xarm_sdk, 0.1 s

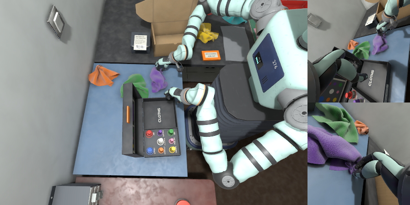R 470 -197 14, 6 -1 -100, 98 -21 6, 7, tips 13 34 105, 18 54 105, 3 53 105. L 430 70 173, 0 0 -100, -82 58 0, 30, tips 13 -18 104, 17 -60 105, 4 -60 106. Base. Camera 539 379 870, -2 -39 -92, -100 1 2
right.set_servo_cartesian([470.4, -196.9, 14.1, 176.6, 0.0, 78.1])
right.set_gripper_position(76)
right.move_thumb(13.0, 33.6, 105.2)
right.move_index(17.8, 54.0, 104.9)
right.move_middle(3.1, 52.9, 104.7)
left.set_servo_cartesian([429.9, 70.0, 172.7, -179.9, 0.1, -125.2])
left.set_gripper_position(313)
left.move_thumb(12.8, -18.0, 104.4)
left.move_index(17.4, -60.3, 105.2)
left.move_middle(3.6, -60.4, 105.5)
base.move(0.0, 0.0, 0.0)

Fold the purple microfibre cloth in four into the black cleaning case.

right.set_servo_cartesian([470.1, -197.2, 9.4, 177.1, 0.0, 78.0])
right.set_gripper_position(22)
right.move_thumb(13.0, 40.6, 104.2)
right.move_index(17.8, 54.8, 105.8)
right.move_middle(3.2, 53.3, 105.6)
left.set_servo_cartesian([430.6, 69.7, 172.4, -180.0, 0.1, -125.2])
left.set_gripper_position(310)
left.move_thumb(12.9, -17.9, 104.4)
left.move_index(17.3, -60.2, 105.3)
base.move(0.0, -0.1, 0.0)
